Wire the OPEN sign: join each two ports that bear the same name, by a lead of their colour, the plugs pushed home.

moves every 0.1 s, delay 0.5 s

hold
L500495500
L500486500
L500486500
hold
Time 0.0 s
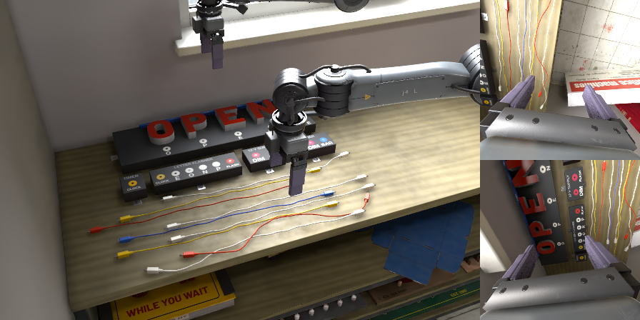C538 R480654555500600500535500406094e570606558 L525673449500600500535500406094e615606445

hold
L500500500
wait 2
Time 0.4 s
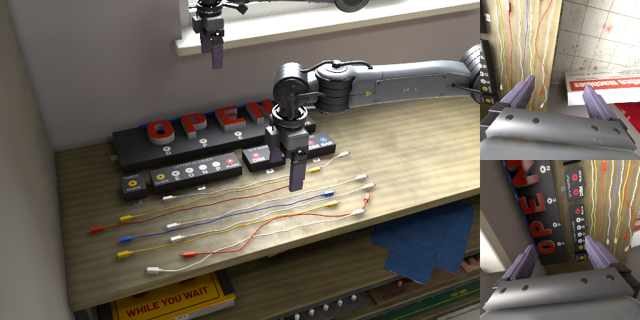C538 R480654555500600500535500406094e570606558 L525669449500600500535500406094e615606445

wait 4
R510500504e509503505
R521500508
R531501511
R535500513e533506509
R536500514
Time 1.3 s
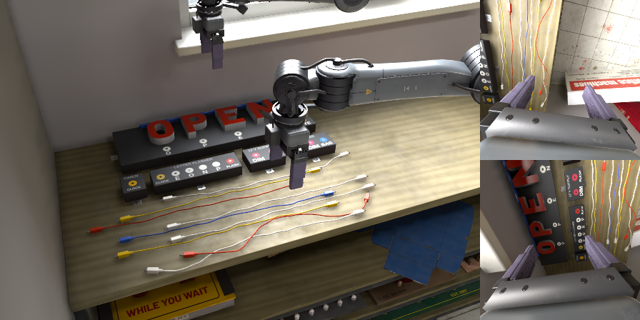C538 R480654555500600500535500406094e570606558 L525668449500600500535500406094e615606445

R535500513
R529500510
R522500508
R511500504
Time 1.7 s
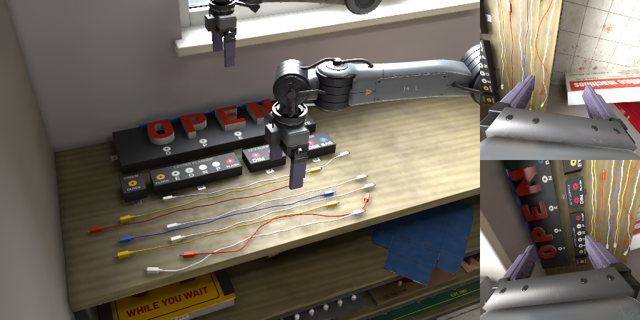C538 R488654557500600500535500406094e578608561 L525668449500600500535500406094e615606445

hold
hold
hold
R500500501
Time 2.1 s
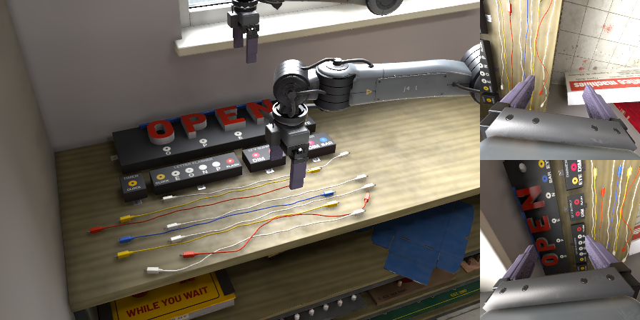C538 R504653563500600500535500406094e593609563 L525668449500600500535500406094e615606445

B500500498
R500500500 B500501494
B501503488
B501504481
B501505473
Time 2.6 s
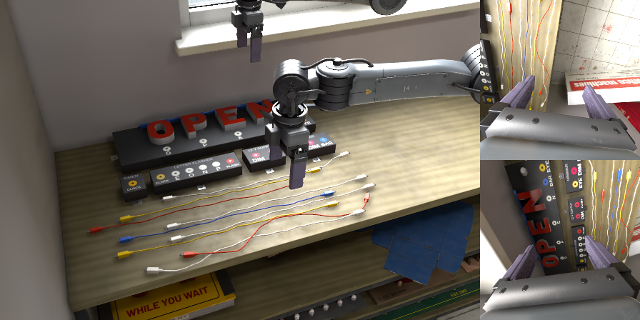C538 R506654564500600500535500406094e595609563 L525668449500600500535500406094e615606445

B501506467
B502508461
B502509455
B502510450
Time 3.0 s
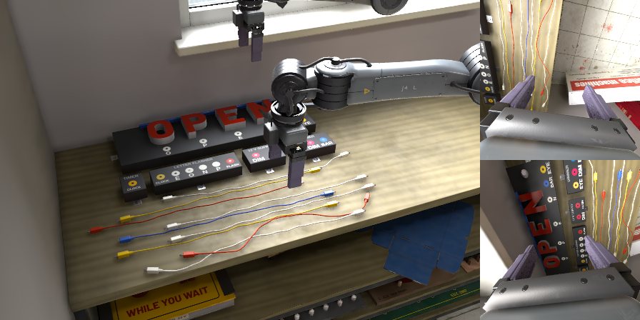C538 R507654566500600500533500406094e597609563 L524668450500600500533500406094e614606445

B503510444
B503511439
B503513435
B503514431
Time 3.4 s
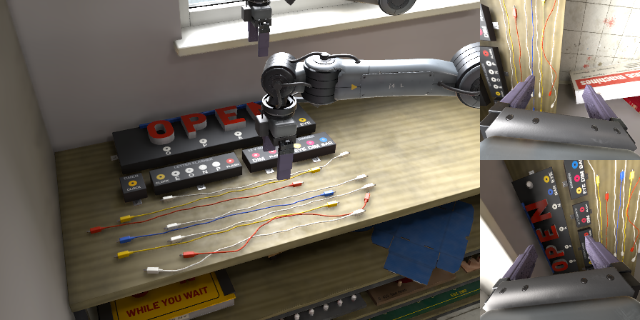C538 R514654575500600500524500403094e603609563 L520668458500600500524500403094e609606443

B504514428
B504514425
B504515422
B504515420
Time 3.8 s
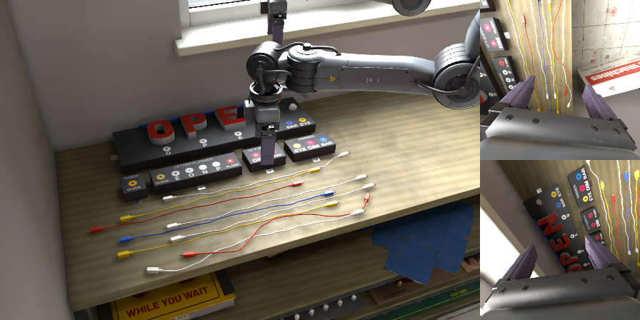C538 R527653588500600500507500400094e613609562 L513668472500600500507500400094e599606442

B505516418
B505516417
B505516416
B504516417
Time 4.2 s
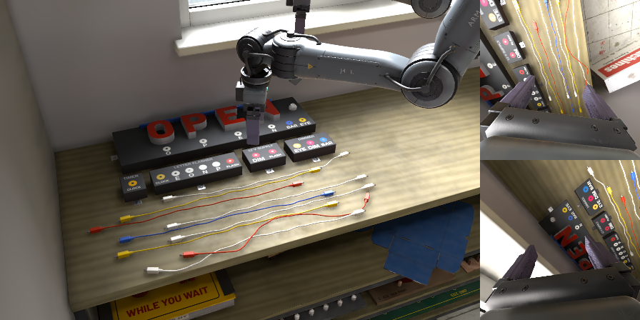C538 R548653601500600500485500401094e626609557 L509668491500600500485500401094e586606444

B504515418
B504515419
B504515421
B504515423
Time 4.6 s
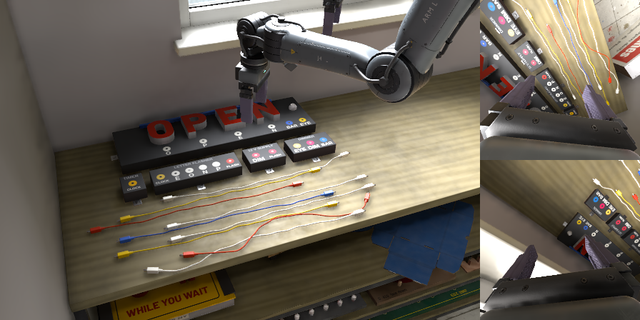C538 R571653610500600500464500407094e639609548 L509668511500600500464500407094e572606448

B504514426
B504514430
B503513434
B503512437
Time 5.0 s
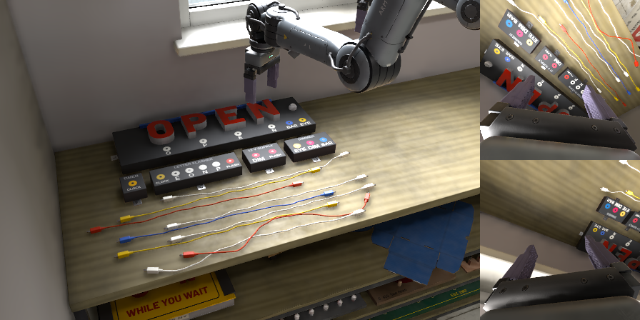C538 R603653613500600500439500421094e650609536 L516668535500600500439500421094e560606457

B503511442
B503510447
B502509453
B502508459
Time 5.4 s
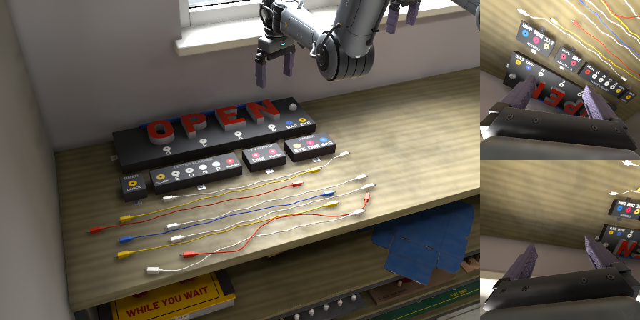C538 R629653609500600500422500437094e656609523 L526668553500600500422500437094e551606467

B502507465
B501506470
B501504477
B501503484
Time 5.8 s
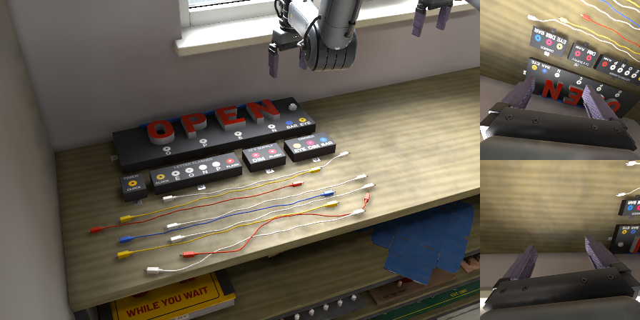C538 R648654601500600500412500452094e660609512 L536668566500600500412500452094e545606476

B500502491
hold
hold
hold
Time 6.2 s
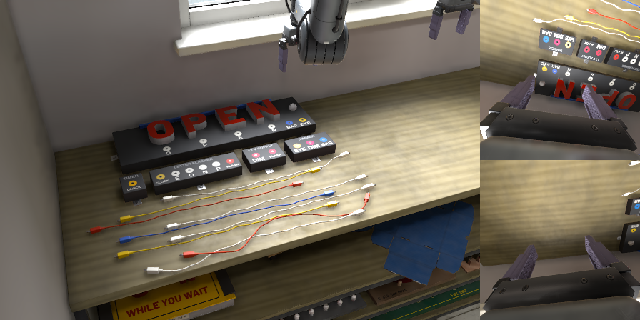C538 R658653595500600500407500462094e661609505 L544668572500600500407500462094e543606482

hold
hold
R500501500 L500501500
R500504500e500504500 L500504500e500504500
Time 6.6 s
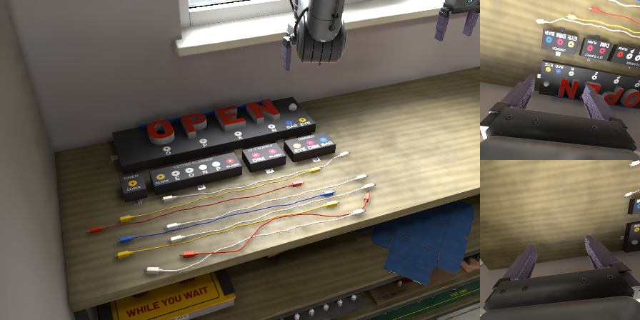C538 R662654593500600500406500465094e661609503 L546668574500600500406500465094e542606484

R500510500e500511500 L500510500e500511500
R500516500e500517500 L500516500e500517500
R500521500e500520500 L500521500e500520500
R500526500e499521499 L500525500e500521500
R500525500e499521499 L500525500e500521500
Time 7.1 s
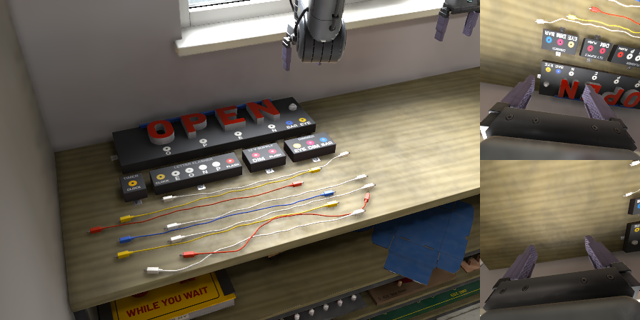C538 R662654593500600500406500465094e661609503 L546669574500600500406500465094e542606484

R500521500e500521500 L500522500e500520500
R500519500e500520500 L500520500e500520500
R500520500e500520500 L500520500e500520500
R500521500e500520500 L500520500e500520500
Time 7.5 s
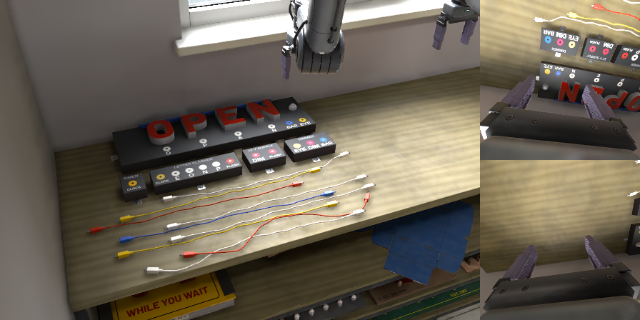C538 R662662593500600500406500465094e661616503 L546677574500600500406500465094e542613484

R500520500e500520500 L500520500e500520500
R500519500e500520500 L500520500e500520500
R500519500e500520500 L500519500e500520500
R500520500e500520500 L500520500e500520500
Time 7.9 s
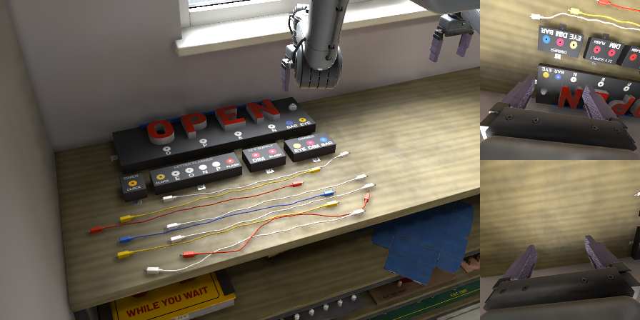C538 R662672593500600500406500465094e660625503 L546687574500600500406500465094e542622484

R500519500e500520500 L500519500e500520500
R500520500e500520500 L500519500e500520500
R500519500e500520500 L500519500e500520500
R500516500e501520501 L500516500e500520499
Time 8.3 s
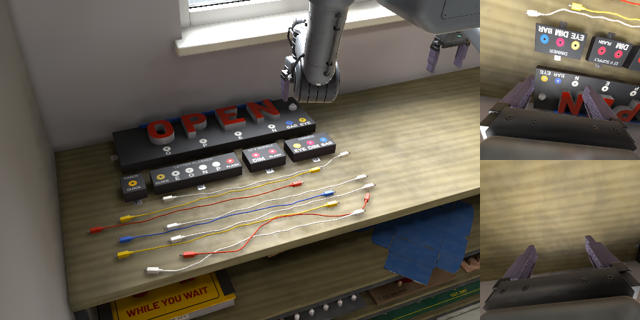C538 R662681593500600500406500465094e660634503 L546696574500600500406500465094e542631484

R500510500e501517501 L500510500e500517499
L500504500
hold
hold
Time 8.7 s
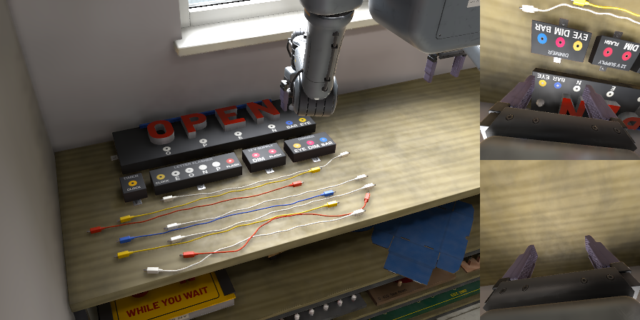C538 R662690593500600500406500465094e660643503 L546704574500600500406500465094e542640484

hold
hold
hold
R503501501501499499500
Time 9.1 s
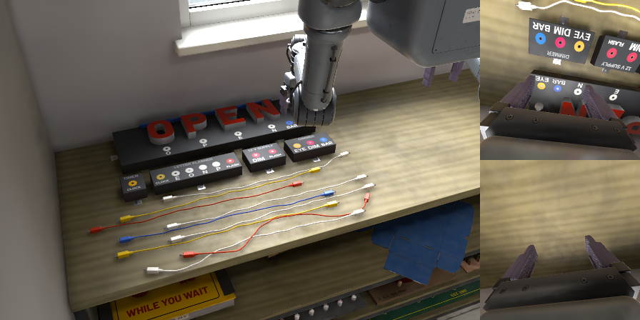C538 R662693593500600500406500465094e661650503 L546708574500600500406500465094e542646483

R510501502503495496500
R519500503506491493500
R527499505508486490500
R531497508510481487500
R532494509512476485500
R529491510513470484500
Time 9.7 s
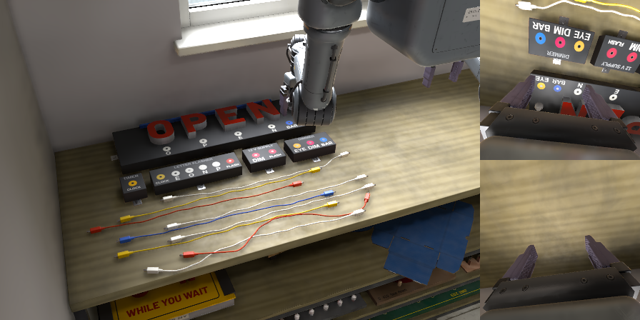C538 R662693593501600501406501465094e661649503 L546708574500600500406500465094e542646484

R521489509513464483500
R509486508512459483500e550478476
R500481509512454484500e552474481
R491478510512450485500e548471486
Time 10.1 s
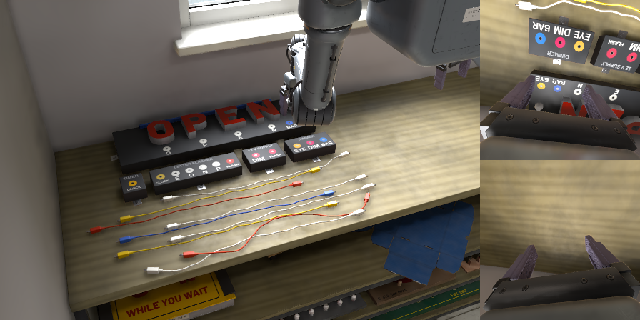C538 R673693596514598514417519447094e671648498 L546708574500600500406500465094e542646484

R479478503509447487500e544469490
R467482489506445490500e542467495
R462488474503445492500e540466498
R464491462499448494500e536466503
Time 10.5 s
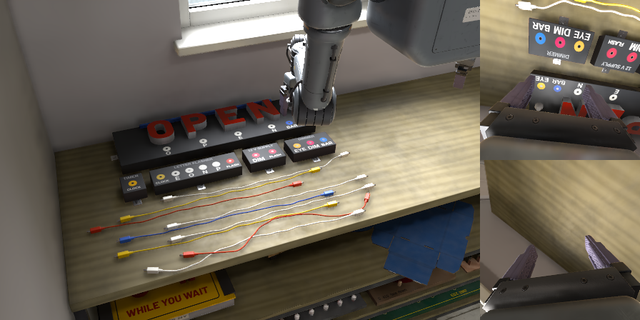C538 R682688600523588542463548421094e690641488 L546708574500600500406500465094e542646484

R469491454496451497500e531467508
R476492448494455499500e527469510
R483494444491459499500e525472512
R490493443490464500500e520475513
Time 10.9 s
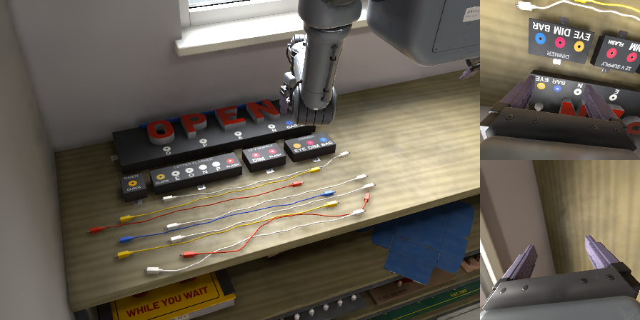C538 R673679600495578563538559429094e710627484 L546708574500600500406500465094e542646484

R497492448490470500500e515478511
R501492454490476500500e512482511
R503493465491482501500e509486510
R503494476493488501500e506491508
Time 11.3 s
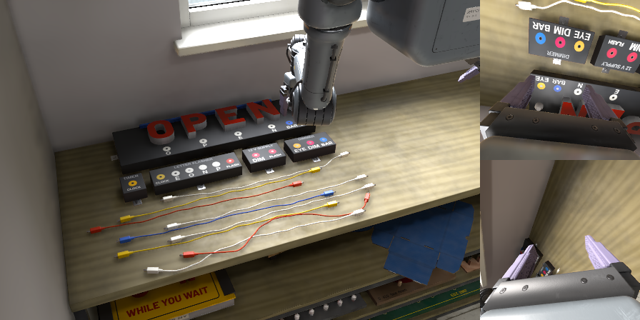C538 R659675580459581542580554473094e724613486 L546708574500600500406500465094e542646484

R502496487496493500500
hold
R500500500
hold
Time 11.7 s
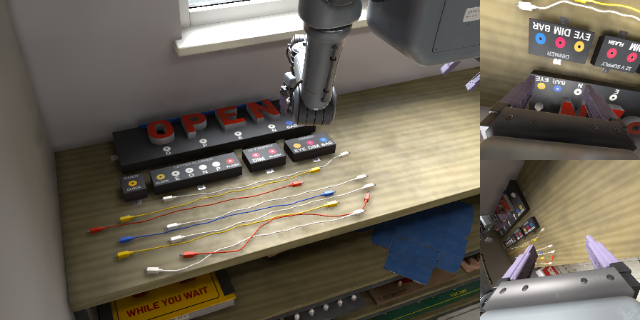C538 R657672557448585507585552505094e731603490 L546708574500600500406500465094e542646484

hold
L501486499500500500460
L502473498501501500460
R500500500 L506474497506503499460
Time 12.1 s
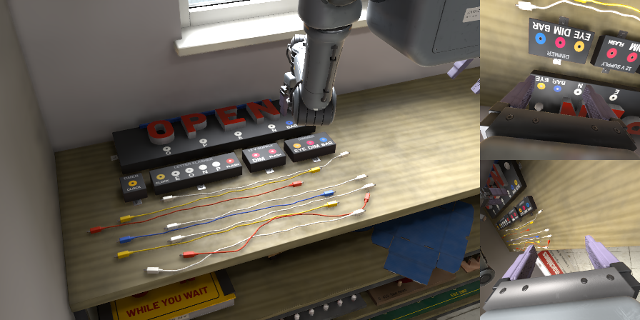C538 R658670549447585495584553512094e733601493 L546708574500600500406500465094e542646484

L510483494511506498460
L514491490514508498460
L515496490515509498462
L515501490516509498500
L515504491516509497500
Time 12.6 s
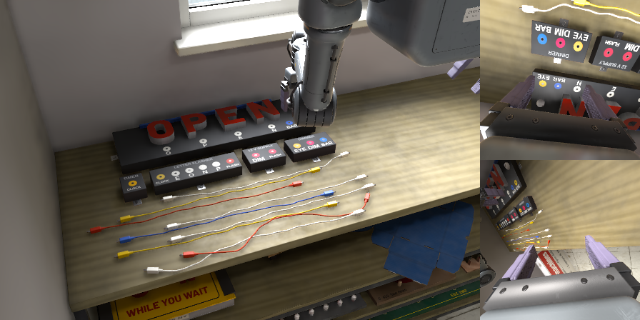C538 R658670550447585495584553512094e733601493 L547702573500600501406500466091e543646482

L515506491514510497500
L514507491512512498500
L513508492510514499500
L513510492508516499500
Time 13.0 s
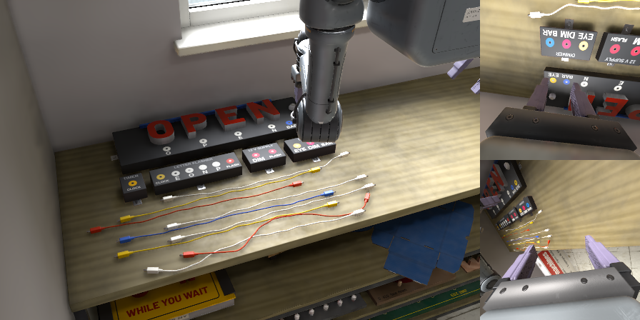C538 R658670549447585495584553512094e733601493 L552697570504598520403509477037e544649469

L513511492507517498500
L513511492507517498500
L512512492507516499500e496500495
L511512492506516499500
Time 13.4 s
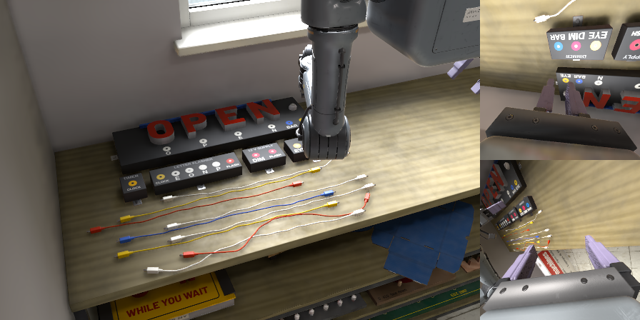C538 R658670550447585495584553512094e733601493 L559699566512591539401515495025e546649454

L511512492506517499500
L511512493507517499500
L511513493507517499500
L511513493506517499500
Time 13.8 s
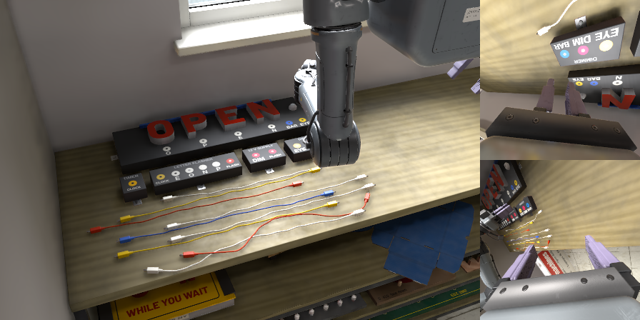C538 R658670550447585495584553512094e733601493 L564704562525586545404516522025e549648449

L511513493506517499500
L511513493507517499500
L510513493507517499500
L510513494506517499500
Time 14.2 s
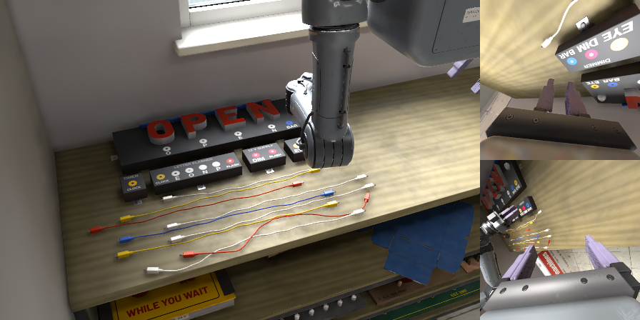C538 R658670550447585495584553512094e733601493 L569708559536581546411514544025e545648448

L511513494506517498500
L511513493506516498500
L511513492505512499500
L510512493503508500500
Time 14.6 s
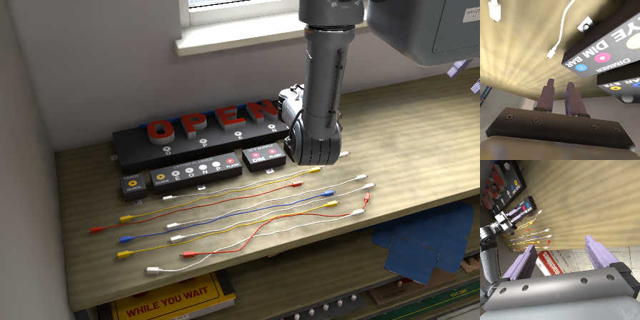C538 R658670550447585495584553512094e733601493 L574715556550576542428509569025e539649451

L506508496
L501503500501501500500
L500500500
hold
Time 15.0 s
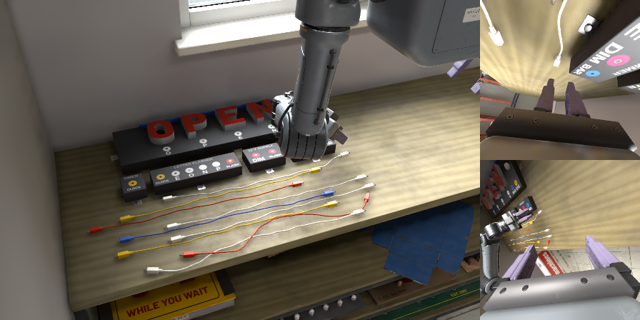C538 R658670550447585495584553512094e733601493 L579721553562571535448503586025e533649457

L500500500500500500493
hold
hold
hold
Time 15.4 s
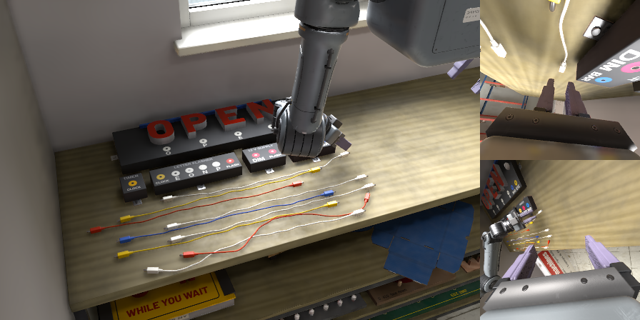C538 R658670550447585495584553512094e733601493 L582724551564569533455500589025e533649459

hold
hold
L500502500
L502511500
L505521500
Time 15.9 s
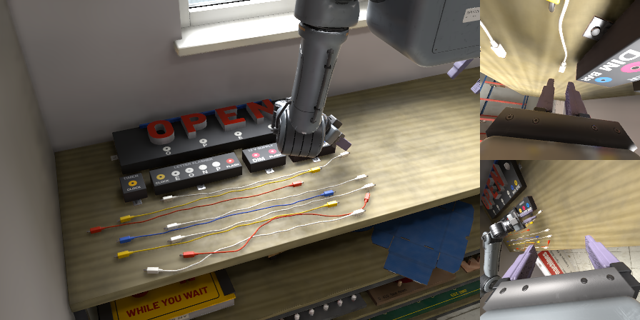C538 R658670550447585495584553512094e733601493 L582724551564569533455500589025e533649459

L504522500499499500500
L502517500499499500482
L499509501
hold
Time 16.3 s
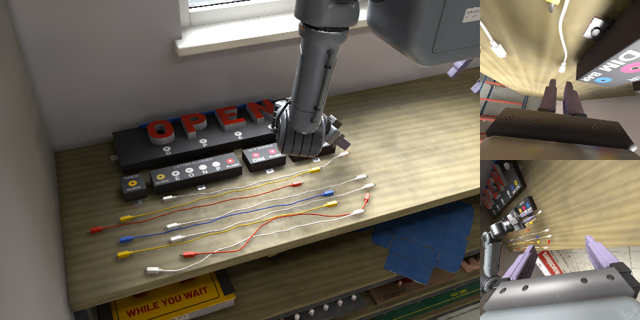C538 R658670550447585495584553512094e733601493 L582725551564569533455500589018e533649459

hold
L500501500
hold
hold
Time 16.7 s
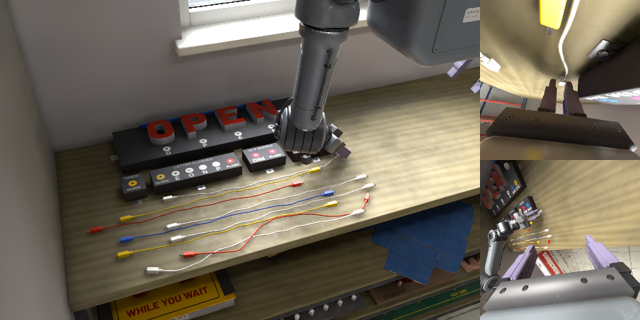C538 R658670550447585495584553512094e733601493 L583732551564570532454500589018e534649463

hold
hold
L496488499500500502500
L492475498500500505500e499500482
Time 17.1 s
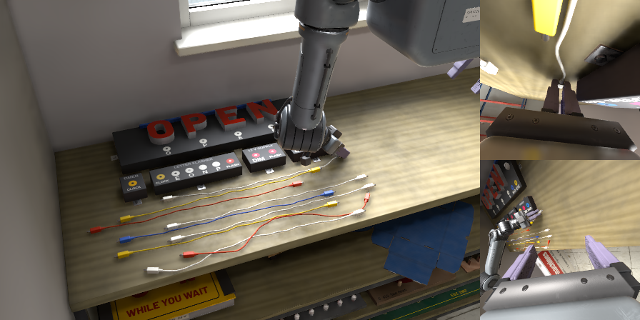C538 R658670550447585495584553512094e733601493 L583734551564570533454500589011e534649463

L488468497499501511500e498499479
L485466496498501516500e495498481
L480467496498501518500e492498484
L475470495498500518500
L471476493498500518500
L468482492498501518500
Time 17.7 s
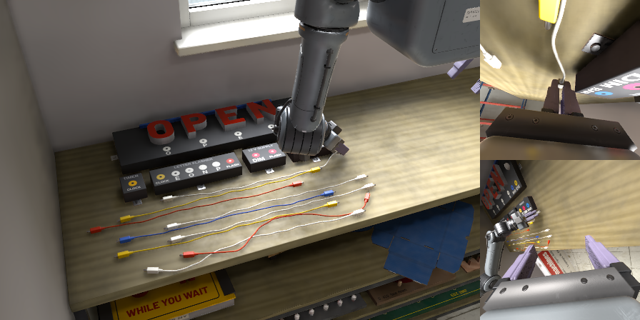C538 R658670550447585495584553512094e733601493 L582730551562571533454499589011e533649459

L465488492497501519500
L463492493497501519500
L462496492498501518500
L461498491498501518500
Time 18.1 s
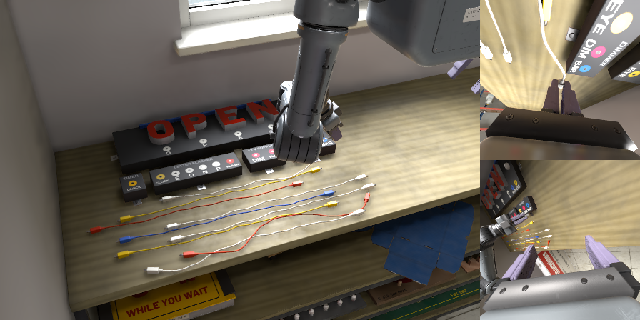C538 R658670550447585495584553512094e733601493 L572714549541586530457490589011e530648452

L461499491498503517500
L461498492498506516500
L461498491499510515500
L461498491499513513500
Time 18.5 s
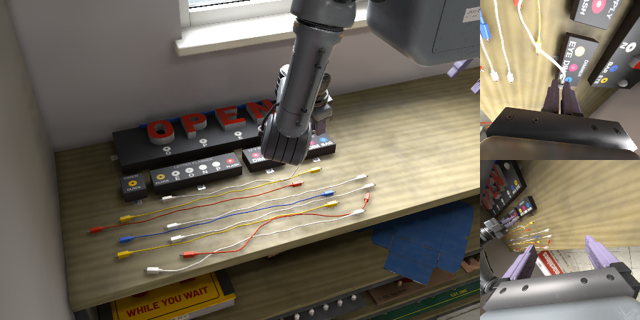C538 R658670550447585495584553512094e733601493 L557708545515595526462481591011e523647450

L461499490498513513500
L462498491498513513500
L462498491498513513500
L461498491498514512500
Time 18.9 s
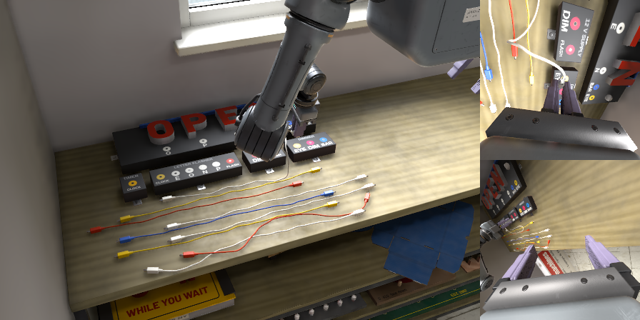C538 R658670550447585495584553512094e733601493 L540707542491597523472475593011e510643450

L461498491499514512500
L461498491499513513500
L461499491499513513500
L461499490498513512500
